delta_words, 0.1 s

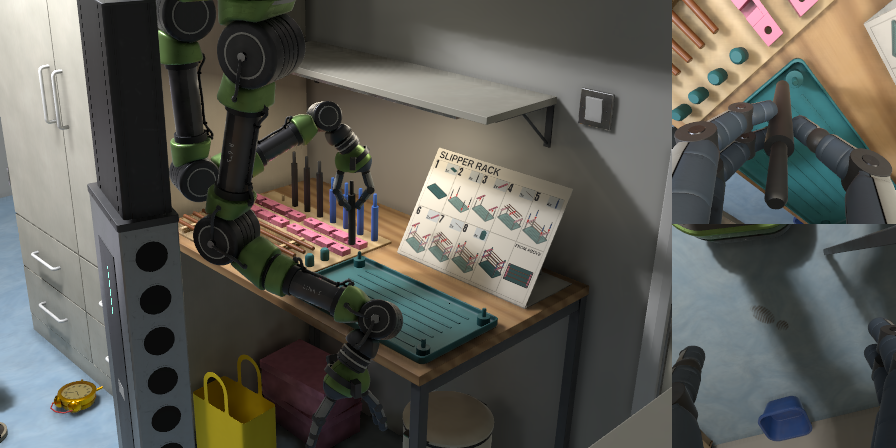R 18 1028 1407, 0 100 0, 89 0 45, 126, tips 0 -75 146, 12 74 147, -12 74 147. L 41 828 2075, 0 100 0, 100 0 -5, 8, tips 0 13 145, 12 -14 146, -12 -11 146. Base. Camera 1007, 0 39 92, 100 0 0

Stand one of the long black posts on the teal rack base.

R tipaway 0i500500500m500500500 L right 8 down 5 near 1 tipaway 0 close 8t500490496i500511495m500507497 B500500500
